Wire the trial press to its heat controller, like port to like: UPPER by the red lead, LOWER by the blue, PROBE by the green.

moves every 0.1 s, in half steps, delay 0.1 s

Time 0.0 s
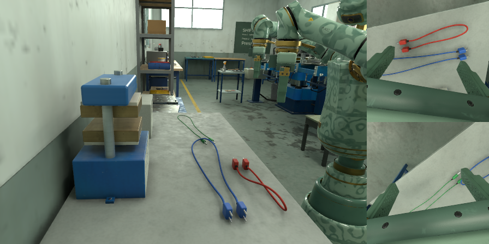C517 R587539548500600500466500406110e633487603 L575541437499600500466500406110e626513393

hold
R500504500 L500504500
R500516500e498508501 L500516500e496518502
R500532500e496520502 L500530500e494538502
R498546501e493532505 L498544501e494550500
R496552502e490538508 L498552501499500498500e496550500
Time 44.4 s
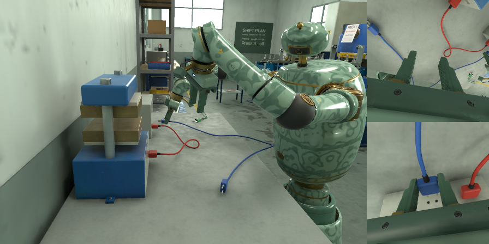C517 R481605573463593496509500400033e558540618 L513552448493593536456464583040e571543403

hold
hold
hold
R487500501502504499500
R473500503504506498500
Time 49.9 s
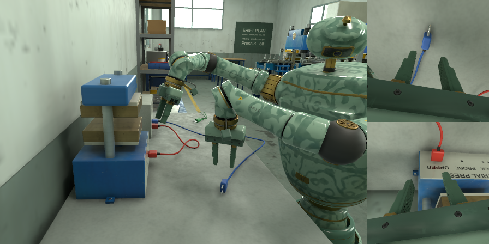C517 R482574478467593488538501408050e532524550 L535593430505599512407500537040e584551373

L501516493
L504536488498498501500
L505550485
L504554488498498501500
L504552494
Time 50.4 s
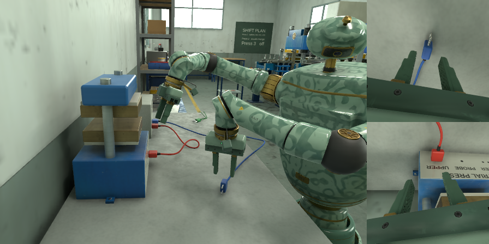C517 R482574478467593488538501408050e532524550 L536601428504599511407500536040e585556371

L504544500
L504536505
L502530506
L502520504
hold
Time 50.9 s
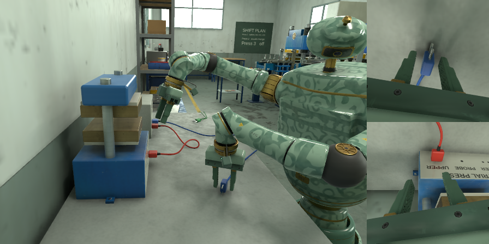C517 R482574478467593488538501408050e532524550 L536611428504599511406500535040e586564372

hold
L502498499500500500460
hold
hold
hold
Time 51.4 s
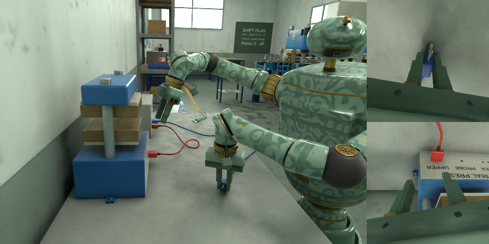C517 R482574478467593488538501408050e532524550 L536612428504599511406500535017e586565372

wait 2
L501476502
R504498500497500499500 L499452503
R524492494490500496500 L494428507505506502500
R551488487476498490503 L488416514512516508500
R584480478458498483500 L477420529526530515500
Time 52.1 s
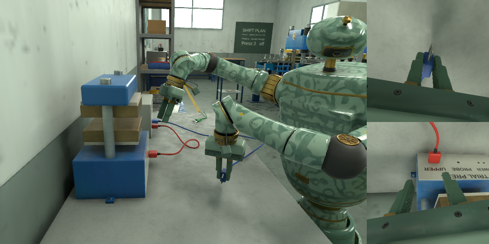C517 R485573477469593482539495408051e532525551 L535601429503599513408498538017e585559371

R611474471444498476500 L466432544538544523500
R625468467436496472500 L459446552544552532500
R628470464436496472500 L456454551545552540500e500566526
R613486453444496474500 L457460553543550545500
R588504442456496477500 L458462550540546548500
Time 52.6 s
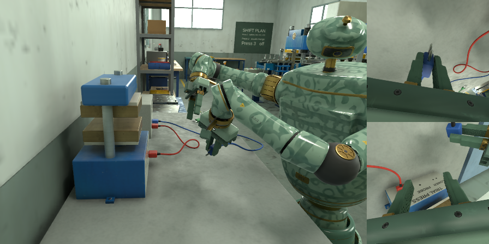C517 R515566468488577437534444425053e541536569 L526584441491587548437458565017e585564375

R550522444472496486500 L463468541533536543500
R520528455 L473476529525524533500
R506520474 L487488516514512518500
L496496506505504507500
L501498502
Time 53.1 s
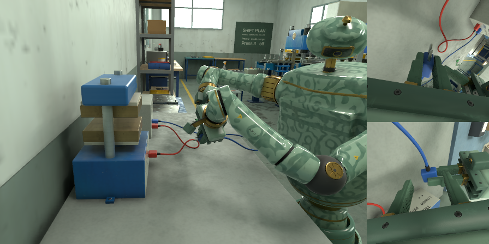C517 R524571457495566425530430436053e539541569 L518578449482570569469429564017e584575382

hold
R499500498
R496508486e492496490
R496518474499502498500e484494476
R496526465
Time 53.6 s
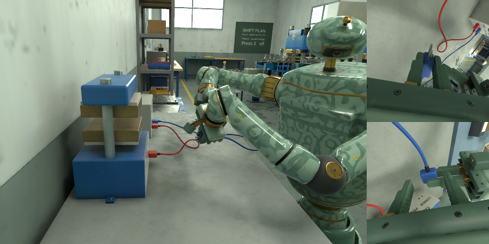C517 R523573455495566425530429436053e539541568 L518577449482570569470429564017e584575382

R497528462
R498526468500502500500
R499520477
R501510487
R502502495500500500500
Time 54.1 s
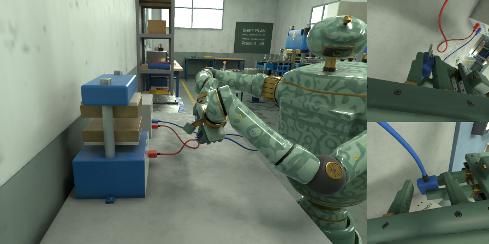C517 R522579447495566425528429435053e533541560 L518578449482570569470429564017e585575382

hold
hold
R501498502500500500460
R501498502500500500460
R500498500500500500460
R502498499500500500490
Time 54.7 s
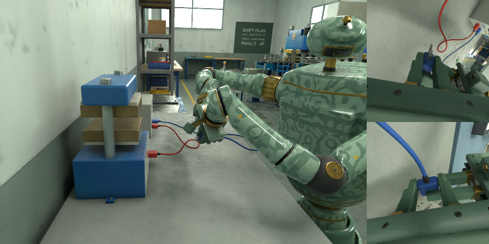C517 R522579447495566425528429435033e533542560 L518577449482570569470429564017e585575382

R502498499500500500490
R502498499500500500490
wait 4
L501500502500500500513
hold
hold
hold
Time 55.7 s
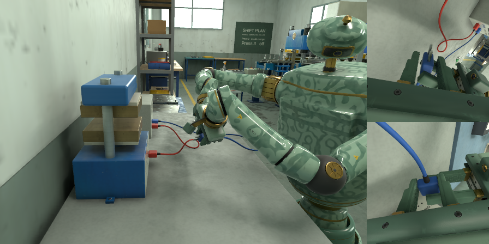C517 R522579447495566425528429435033e533541559 L518577449483570569470429564030e585575382

L505490491
L508474477
L511454459
L515434442500500500503
L519418431501498497508
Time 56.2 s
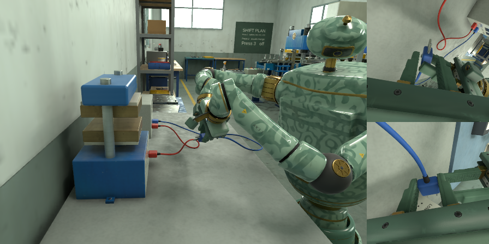C517 R522579447495566425528429435033e533541559 L520571442482570569470429564031e585572379

L522408424500494494500
R496498495507502501500 L530422422497482482500
R482494484519506505500 L539452423496462465500
R467496468536512509500 L542484430494448455500
R453502455553520513500 L543508441493442451500
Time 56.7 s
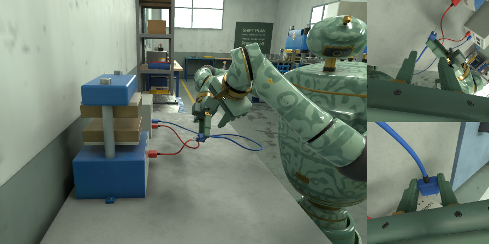C517 R519579444492573432527436428033e531539556 L528554423482575564445439557038e590556364

R446520449562524518500 L542520450493438451503
R444544448561526522500 L540524451492436454500
R446562453555524523500 L539524453490434456500
R449574461545522520500 L539524453492432460500
R451576471535516516500 L540524455491432463500
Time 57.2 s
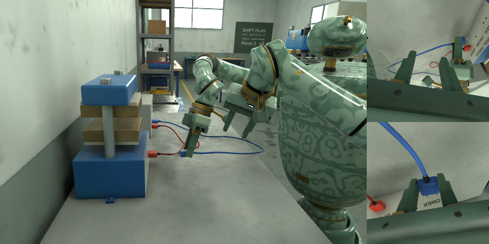C517 R505590432470593481516485402033e526524517 L538560409484587547404475513041e602546351

R451568481522510510500 L540524455490432465500
R457554490509504507500 L535520459492438471500
R464540496503502503500 L530516468493448479500
R475526497 L519510479495466487500
hold
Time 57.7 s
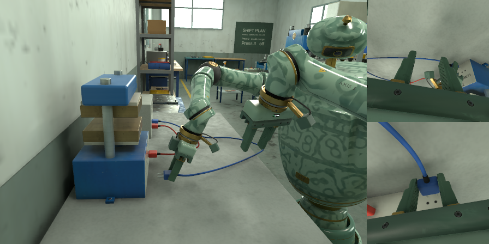C517 R493605428463593497509500400033e527531497 L547566399485593532408499460041e612539344

R498502501 L502500499499498498500
hold
hold
hold
R487494505
R473490509
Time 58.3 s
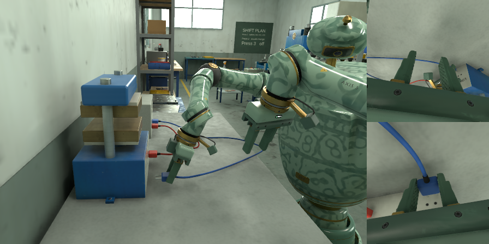C517 R492606428463593497509500400033e527533497 L547566398485594531410500457041e613538343

R470492506
R475496502
R476498499 L503498501
R478498498
R478498498
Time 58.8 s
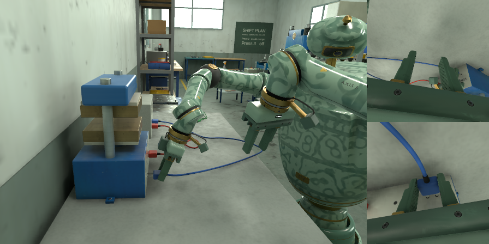C517 R485605429463593497509500400033e527534497 L547566398485594531410500457041e613538343

R477496497
R472496496
R475496497
R477498497
hold
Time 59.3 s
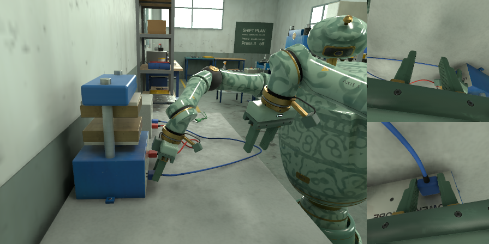C517 R482605429465593498509501400033e528536494 L548566398485594531410499457041e613538343

hold
hold
hold
R496498500499498503500
R502498499500500500500
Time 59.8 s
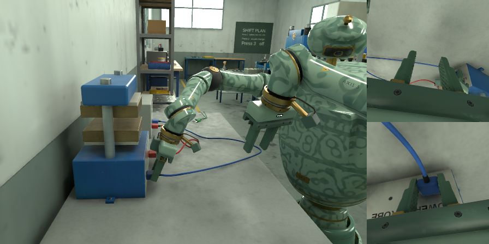C517 R480605428464593498509501400033e528536494 L548566398485594531410500457041e613538343

R504498500
R504498500500500500517
hold
hold
hold
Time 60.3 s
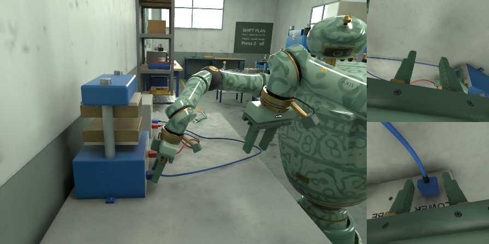C517 R481605428464593498508501400050e527535494 L547566398485594531410500457041e613538343

R503496501 L500500500499498498497
R509476501 L497504503498486494500
R520452502 L492510508497470488500
R543428504 L486518514495450483500
R565412505 L483522516492436482497
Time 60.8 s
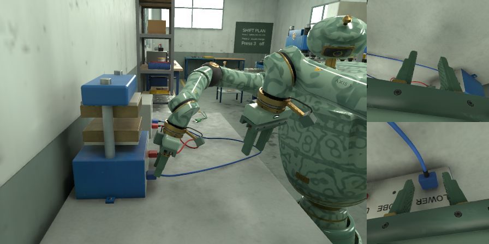C517 R484598429464593498508501400050e528532496 L546568399487595527417505444038e612536344

R581406512 L482524518490430482500
R590410523500500496500 L482524518490428482500
R581424555502500490500 L481524517489428485500
R567444589502500484500 L481524517488428488500
R550468614502500480500 L480524519489426489500
